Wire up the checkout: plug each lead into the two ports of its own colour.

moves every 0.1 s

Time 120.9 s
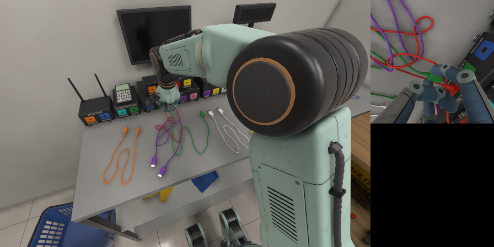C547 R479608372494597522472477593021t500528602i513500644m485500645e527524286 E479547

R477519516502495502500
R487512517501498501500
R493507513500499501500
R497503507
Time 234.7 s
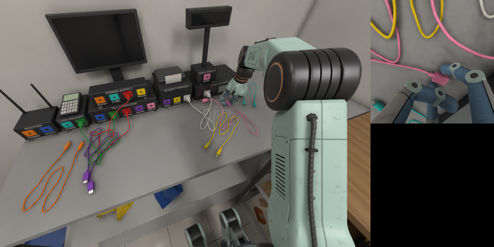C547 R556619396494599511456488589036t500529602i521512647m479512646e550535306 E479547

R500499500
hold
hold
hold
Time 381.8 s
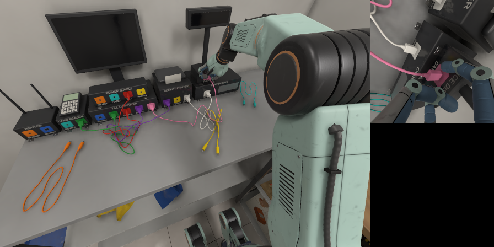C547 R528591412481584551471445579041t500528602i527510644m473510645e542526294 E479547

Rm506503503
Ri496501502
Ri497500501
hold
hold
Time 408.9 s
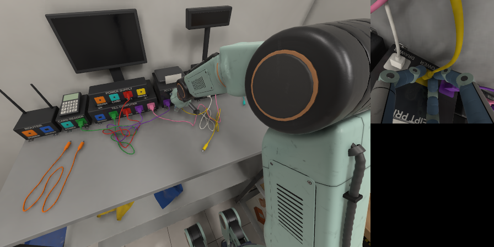C547 R488613392477575562406500465011t500479646i509506645m492506644e532522285 E479547

hold
Rt500501500i503502500m497502500
Rt500502500i506503501m494503501
Rt500502501i507503501m493503502
R501499499
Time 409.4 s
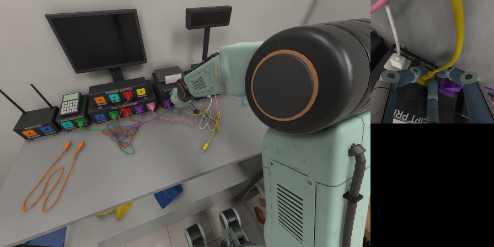C547 R488613392477575562406500465018t500480646i513508646m487509645e532522285 E479547

R502496495
R505492490499499500500
R509485481495496499500
R513480474491492499500m499500500
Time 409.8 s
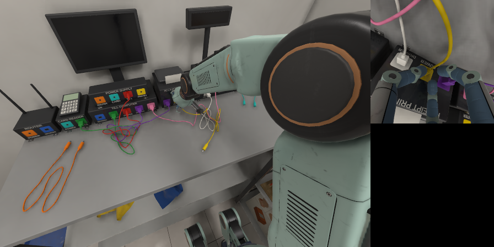C547 R491610387476577559407500463021t500481647i516509646m484509646e535519281 E479547

R517482465486487498500t500499500i501501500
R521487456482482497500
R523492451480480496500i501501501
R525495450480480494500m499501501
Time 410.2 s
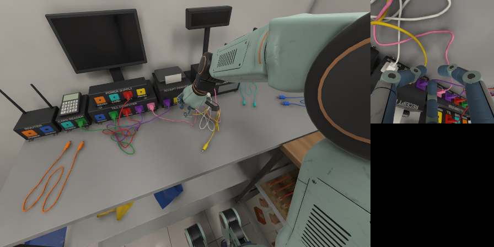C547 R500604366469590529420491440023t500480647i517510646m484509646e539514272 E479547

R526498450480480492500m499501500
R526500450480480491500
R525501451481481490500
R524503453482481489500
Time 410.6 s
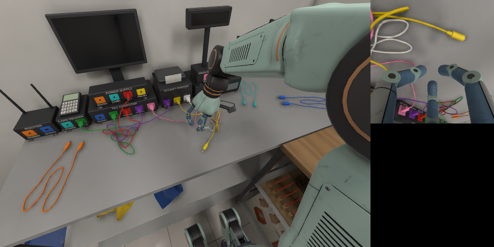C547 R511604344478597496438482424024t500480647i518510647m483510646e541513268 E479547

R519508462486484490500
R512513476491490493500
R506513488495495496500
R503510496497498498500
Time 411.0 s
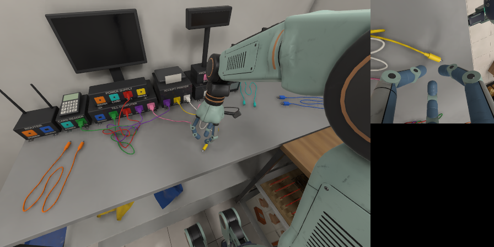C547 R516609334487598482447478418024t500480647i518510647m483510646e541513268 E479547

R501506499
R500503500
hold
hold
Rt500504500i504502500m496502501
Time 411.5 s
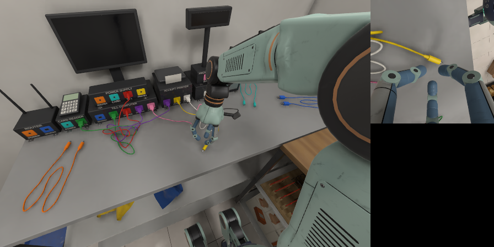C547 R516610334488597481447478418024t500480647i518510647m483510646e541513269 E479547

Rt500526491
Rt500536477
Rt500537467m498501500
Rt500526468
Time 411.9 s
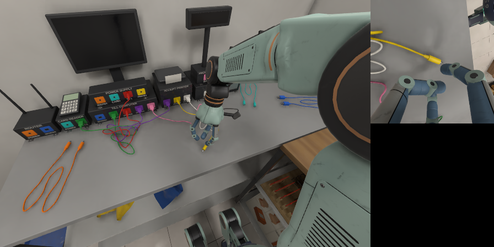C547 R516610334488597481447478418029t500519620i521512647m479512647e541513269 E479547

Rt500514479
Rt500505487
hold
hold
R501501500
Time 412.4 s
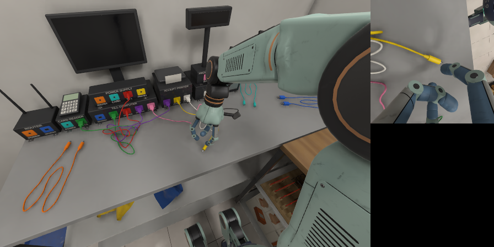C547 R516610334488597481447478418036t500528603i521512647m479513647e541513269 E479547

R502502500
R503504500
R503504500
R503504501500499500500
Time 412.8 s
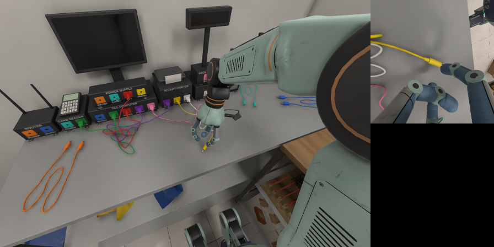C547 R517612334488597481447478418036t500528602i521512647m479513647e541513270 E479547

R504504501
R504504500
R503504500
R503504500
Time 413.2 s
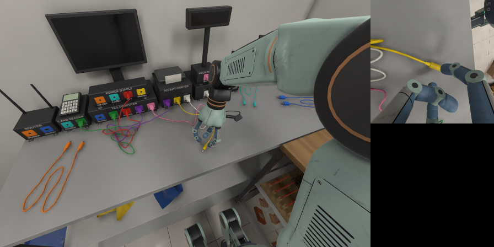C547 R519614334488597481447478418036t500528602i521512647m479513647e541514270 E479547

R503504500
R503504500
R503504500500499500500
R502504500
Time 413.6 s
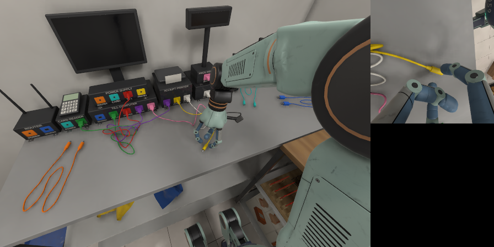C547 R520615334488597481448478418036t500528603i521512647m479513647e541514271 E479547

R501505500
R501505500
R500505500
R500505500
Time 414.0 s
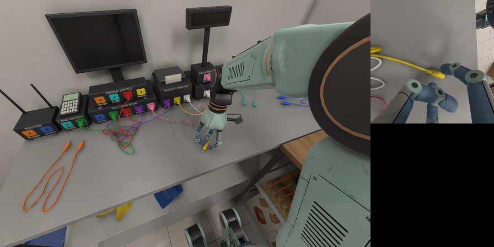C547 R520617334488597481448478417036t500528602i521512647m479513647e540514272 E479547

R500505500
R500504500
R500504500
R500504500
